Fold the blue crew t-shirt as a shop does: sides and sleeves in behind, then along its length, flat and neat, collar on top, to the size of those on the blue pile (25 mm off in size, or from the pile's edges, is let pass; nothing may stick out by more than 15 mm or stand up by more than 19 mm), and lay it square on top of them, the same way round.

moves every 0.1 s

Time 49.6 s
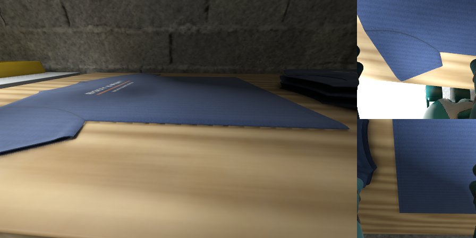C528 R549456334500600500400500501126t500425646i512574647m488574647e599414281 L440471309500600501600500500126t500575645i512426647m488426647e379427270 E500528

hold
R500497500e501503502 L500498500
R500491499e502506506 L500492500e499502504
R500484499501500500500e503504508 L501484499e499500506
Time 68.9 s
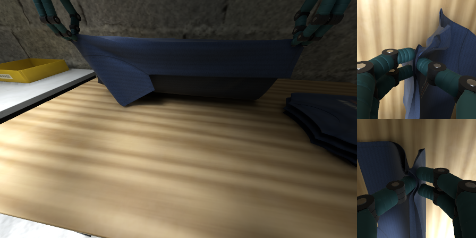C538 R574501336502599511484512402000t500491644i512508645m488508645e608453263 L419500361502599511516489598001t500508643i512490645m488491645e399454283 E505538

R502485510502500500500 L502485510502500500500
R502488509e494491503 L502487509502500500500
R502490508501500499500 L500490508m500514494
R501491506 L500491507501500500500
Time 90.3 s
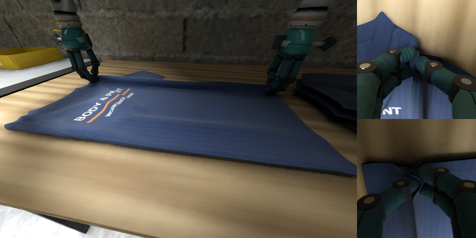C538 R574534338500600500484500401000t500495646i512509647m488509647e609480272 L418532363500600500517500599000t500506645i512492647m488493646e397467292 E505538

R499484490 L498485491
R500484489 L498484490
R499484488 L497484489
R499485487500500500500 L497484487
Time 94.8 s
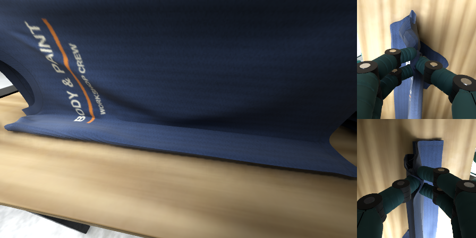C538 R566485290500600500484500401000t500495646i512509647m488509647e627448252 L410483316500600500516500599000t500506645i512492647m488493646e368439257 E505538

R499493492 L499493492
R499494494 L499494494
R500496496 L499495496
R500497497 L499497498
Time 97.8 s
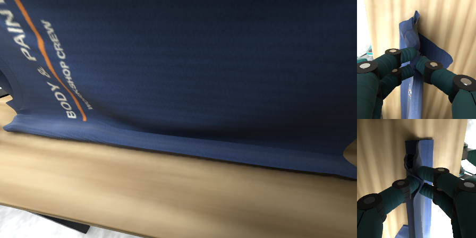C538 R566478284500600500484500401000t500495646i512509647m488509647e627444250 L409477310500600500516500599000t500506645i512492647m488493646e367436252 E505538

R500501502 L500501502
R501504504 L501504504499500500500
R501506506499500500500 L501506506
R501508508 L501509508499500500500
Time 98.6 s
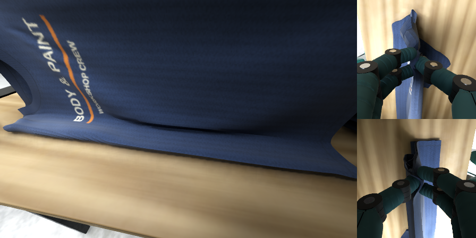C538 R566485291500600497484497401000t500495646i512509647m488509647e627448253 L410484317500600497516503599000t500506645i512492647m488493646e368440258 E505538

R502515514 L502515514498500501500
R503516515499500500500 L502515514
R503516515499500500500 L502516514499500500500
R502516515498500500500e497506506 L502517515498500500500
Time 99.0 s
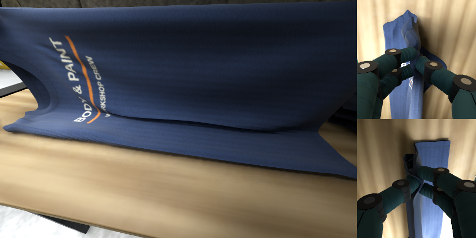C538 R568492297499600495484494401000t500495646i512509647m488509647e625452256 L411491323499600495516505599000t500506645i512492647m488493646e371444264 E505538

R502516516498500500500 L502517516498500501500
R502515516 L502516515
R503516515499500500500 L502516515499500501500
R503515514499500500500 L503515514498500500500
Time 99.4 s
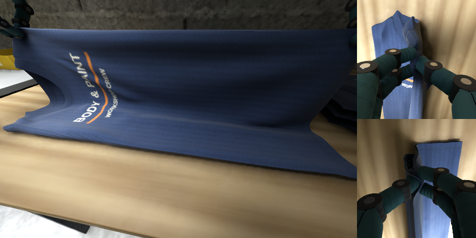C538 R569499304499600492484492402000t500496646i512509647m488509647e624456259 L412498330498600492516508598000t500506645i512492647m488493646e374449271 E505538

R502515514498500501500 L503515514
R502514514 L502515513499500501500
R502513513499500500500 L501514513499500501500e508503510
R502512511 L502511511e508503510
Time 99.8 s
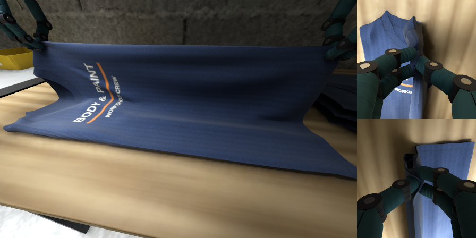C538 R570505310498599490484489402000t500496646i512509647m488509647e621459262 L413504335498599490516511598000t500506645i512492647m488493646e378452276 E505538

R502511510499500500500 L502510510499500500500
R502509508 L501509508
R501507507 L500508507
R501504505500500500500 L500505505
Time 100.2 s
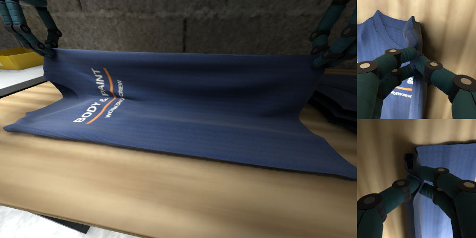C538 R570509313498599489484488402000t500496646i512509647m488509647e620462264 L414507339498599488516512598000t500506645i512492647m488493646e381454280 E505538

R500503503 L500503502
L500501501
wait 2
R501500500
hold
L500500500
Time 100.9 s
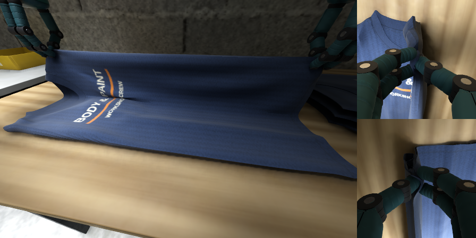C538 R570510314498599489484488402000t500496646i512509647m488509647e619462264 L414508339498599489516511598000t500506645i512492647m488493646e381455280 E505538

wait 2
R500500501 L500501501499500500500
R500501502499500500500 L500502502
R501503504 L501503504
R501505506 L501504506
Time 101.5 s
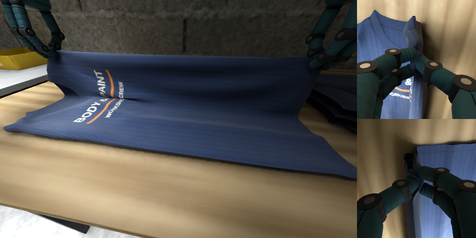C538 R570510314498599488484488402000t500496646i512509647m488509647e619462265 L414509340498599488516512598000t500506645i512492647m488493646e382455281 E505538

R501506507 L501505507499500501500
R502507508499501500500 L501507508
R502509510 L501509510
R502510512499500500500 L501510512499500500500
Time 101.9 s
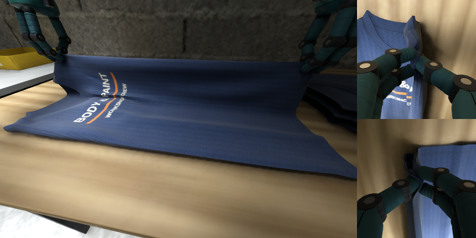C538 R571514318498599487484486402000t500496646i512509647m488509647e617464267 L415512344498599487516514598000t500506645i512492647m488493646e386457284 E505538

R502510513499500500500 L502511512
R502511513499500500500 L502511512499500501500
R502512513499500500500 L502512513499500501500
R502513513499500500500 L502512514
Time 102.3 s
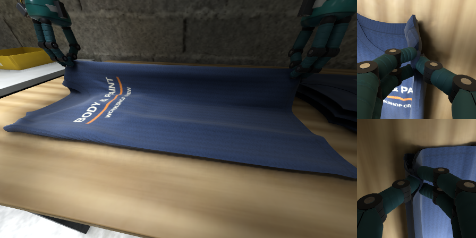C538 R572518324498599484484484403000t500496646i512509647m488509647e613467270 L416517349497599484516516597000t500506645i512492647m488493646e392460289 E505538

R502513514499500500500 L502513514499500500500
R501513514499500501500 L502514513499500501500
R502514513 L502514513499500501500
R502514513499500500500 L502513513
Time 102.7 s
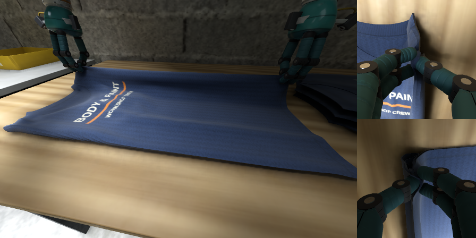C538 R573524329497598483484482403000t500496646i512509647m488509647e609470274 L417522354497598483516518597000t500506645i512492647m488493646e399463294 E505538

R502514512 L502513512499500500500
R502513512499500500500 L501513511
R502513511 L501513511500500501500
R501512510 L501512510500500501500
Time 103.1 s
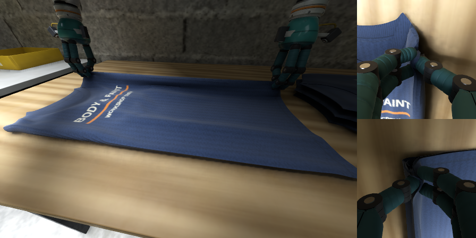C538 R574530335496598481484480403000t500496646i512509647m488509647e604472277 L417529360497598481516519597000t500506645i512492647m488493646e408466298 E505538

R501511509500500500500 L502511509
R501510507499500500500 L501510508500500501500
R501508506 L501508507
R501507505 L501506505
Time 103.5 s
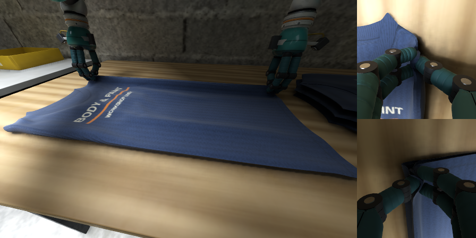C538 R574535338496598480484479403000t500496646i512509647m488509647e600474279 L418533364497598480516520597000t500506645i512492647m488493646e418468301 E505538

R501505504 L500504503
R500503502 L500502502e515501505
R500501501 L500501501e511501504
L500500500499500500500e505500502
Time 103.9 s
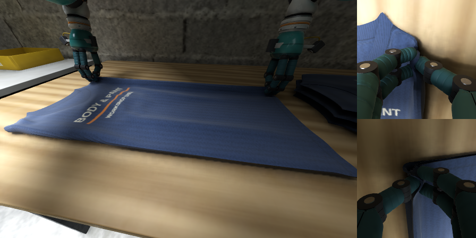C538 R574536339496598480484480403000t500496646i512509647m488509647e599475280 L418535365497598480516520597000t500506645i512492647m488493646e424469302 E505538

R500501500
hold
R500498501500500500500
L500501500
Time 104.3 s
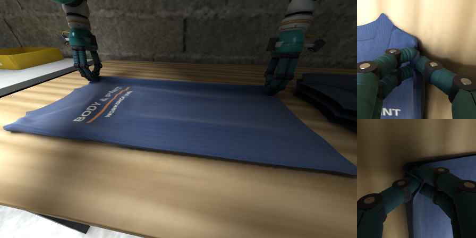C538 R574536339496598480484480403000t500496646i512509647m488509647e599474280 L418534365497598479516521597000t500506645i512492647m488493646e424468303 E505538

hold
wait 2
Rt500521487i500484492m500483491 Lt500480488i500516492m500515492
Rt500505495i500496496m500495496 Lt500495495i500503497m500502497
Rt500485499i500510499m500510499 Lt500513500i500488500m500488500
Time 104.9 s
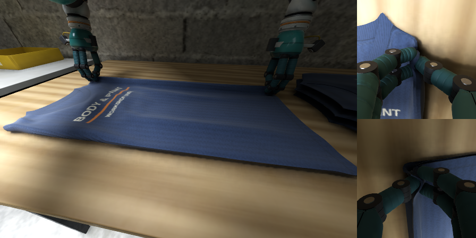C538 R574536339496598480484479403000t500496646i512509647m488510647e599474280 L418534365497598479516521597000t500506645i512492647m488493646e425469303 E505538

Rt500480500i500515500m500515500 Lt500520500i500483500m500483500
Rt500477501i500517501m500517501 Lt500521501i500482500m500481501
Rt500486501i500511501m500511501 Lt500513501i500489501m500489501
Rt500495500i500504500m500504500 Lt500504500i500496500m500496500
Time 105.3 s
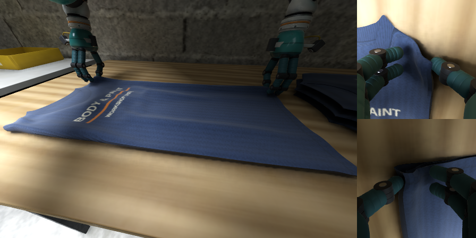C538 R574536339497598480484479403031t500475645i512523647m488523647e599474280 L418534365497598479516521597031t500525645i512477646m488476646e425469303 E505538

hold
Ri500499500m500499500 Lt500499500i500501500m500501500
Rt500501500 L500500501501500500500t500499500
R500500502501500500500 L501500502
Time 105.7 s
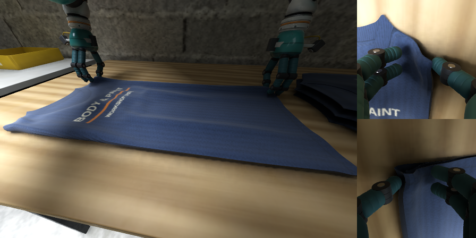C538 R574536339497598480484480403034t500473645i512525647m488525647e599474280 L418534365497598480516520597034t500526645i512475647m488475646e424469303 E505538

R500500503502500500500 L501500503502500500500
R501500504503500499500 L501500504503501499500
R501500505503500499500 L500500505503500499500
R500500506503500500500 L502500506503500499500
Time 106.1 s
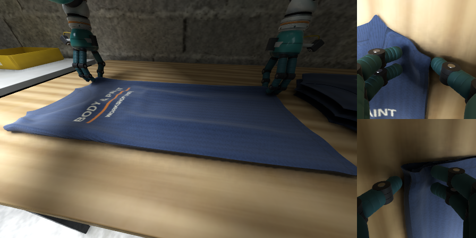C538 R575536341497599484484484403034t500474645i512525647m488525647e600474280 L419534367497599484516516597034t500526645i512475647m488475646e422468302 E505538

R501500507504500500500 L502499507504500500500
R501500507504500499500 L501500507504500500500
R501499507504500499500 L501500507504500499500
R500500507504500499500 L502500507504500499500
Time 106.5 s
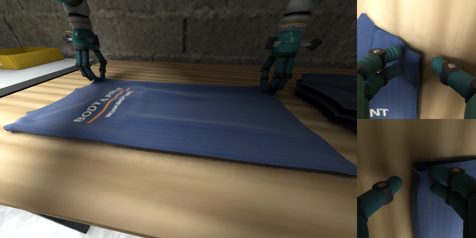C538 R575536345498599490484490402034t500474645i512525647m488525647e600474280 L420534370498599490516510598034t500526645i512475647m488475646e421468302 E505538

R501500507504500499500 L501500507504500499500
R501500506504500500500 L501500507504500499500
R500499506504500500500 L502499506504500499500
R500500505503500499500 L502500505503500500500
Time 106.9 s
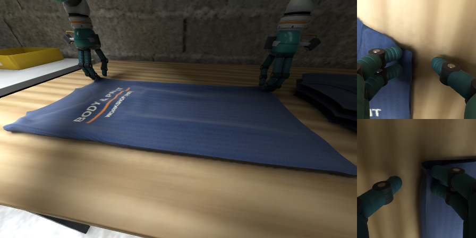C538 R575535348499600495484495401034t500474645i512525647m488525647e600474280 L420534373499600496516504599034t500526645i512475647m488475646e419468301 E505538

R500500505503500499500 L500500504503500500500
R501500504 L501500504
R501500502501500500500e502496500
R500500501501500500500e502496500 L501500501501500500500
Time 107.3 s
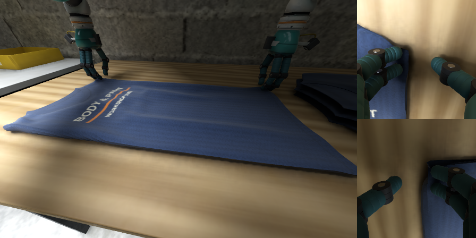C538 R575535349500600498484498401034t500474645i512525647m488525647e600473280 L421534374499600498516502599034t500526645i512475647m488475646e419468302 E505538

hold
hold
hold
hold
hold
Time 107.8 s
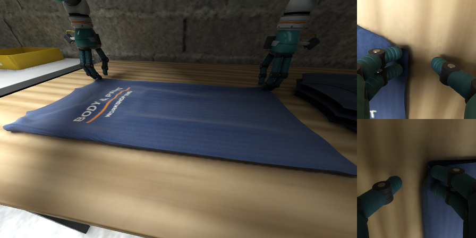C538 R575535349500600498484498401034t500474645i512525647m488525647e601473280 L420534374499600498516502599034t500526645i512475647m488475646e417468301 E505538

R500498500t500492500i500509500m500509500 L500499500t500508500i500491500m500491500
R500495500t500483500i500517500m500517500 L500497500t500517500i500483500m500483500
R499490499501500500500t500476500i500524500m500524500 L500493499t500524500i500476500m500475500
R499486497t500474500i500527500m500527500 L500490498501500499500t500524500i500475500m500475500
